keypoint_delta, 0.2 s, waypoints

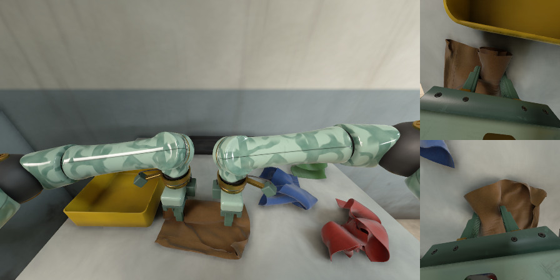R 52 387 233, 0 100 1, -9 1 -100, 45. L -82 386 245, 0 100 0, 8 0 100, 42. Base. Head 0 32. Camera 1242, 0 52 85, 100 0 0

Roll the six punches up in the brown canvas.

R500500500499500496500501505 L501500499498499495498499507 B500500500 E499500
